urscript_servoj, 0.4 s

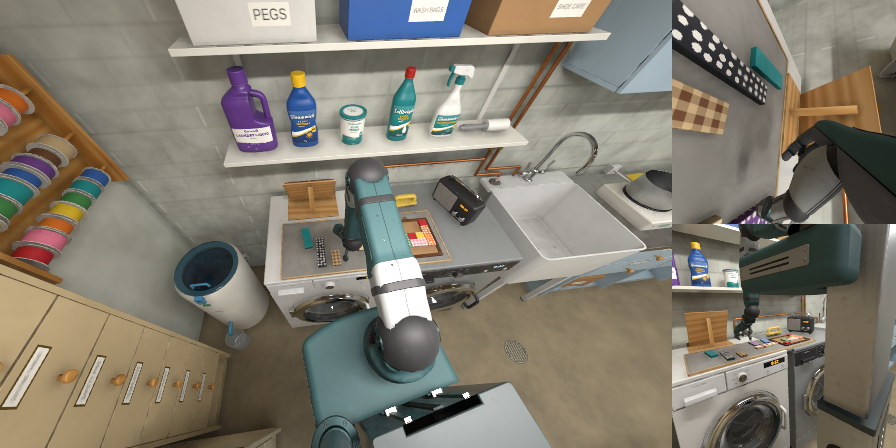R joints 6 66 112 -48 -52, 593 -74 76, 33 -51 -79, 84 55 0, 39, tips 15 10 125, 15 84 125, 6 43 75. Torso joints 864. Base. Camera 12 152 958, 58 -17 -79, -28 -96 0
servoj([0.1054, 1.1476, 1.9488, -0.8414, -0.9104])
rq_move(151)
set_thumb([0.015, 0.010, 0.125])
set_index([0.015, 0.084, 0.125])
set_middle([0.006, 0.043, 0.075])
set_torso([0.864])
set_base([0.000, 0.000, 0.0000])

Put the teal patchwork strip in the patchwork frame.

servoj([-0.0824, 1.1892, 1.8682, -0.8626, -0.9864])
rq_move(150)
set_thumb([0.015, 0.009, 0.125])
set_base([0.000, 0.000, 0.0002])
